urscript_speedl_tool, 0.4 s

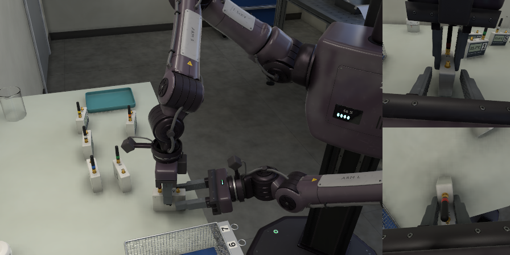R -50 646 666, 0 100 0, -1 0 100, 24. L -19 653 666, -98 21 -1, -1 0 100, 50. Camera 692, 1 56 83, 100 -1 0

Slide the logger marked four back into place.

speedl(in_tool([0.001, -0.001, -0.014, 0.00, 0.00, 0.00]), a=5) # right
rq_move(254) # right
speedl(in_tool([0.001, -0.001, -0.021, 0.00, 0.00, 0.00]), a=5) # left
rq_move(140) # left
